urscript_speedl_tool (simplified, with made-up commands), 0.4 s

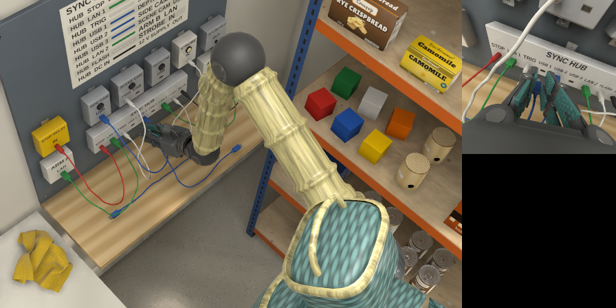R -90 1506 1089, -71 45 54, 61 1 80, 16. Base. Camera 1696, 9 82 56, 99 -11 0

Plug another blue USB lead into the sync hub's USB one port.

speedl(in_tool([0.019, 0.011, 0.068, -0.21, -0.01, 0.10]), a=5)
rq_move(254)
set_base([0.000, 0.000, 0.000])
